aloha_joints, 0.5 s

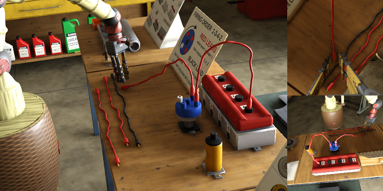R joints -40 12 73 44 -11 52 -82, 536 368 67, 9 -12 -99, -78 -62 1, 27. Torso joints 261. Camera 213 -1482 951, 19 86 -47, 97 -25 -6
[-0.694, 0.212, 1.268, 0.763, -0.188, 0.915, -1.431, 0.20, 0.261]

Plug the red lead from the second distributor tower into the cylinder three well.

[-0.682, 0.285, 1.265, 0.735, -0.195, 0.872, -1.395, 0.20, 0.261]
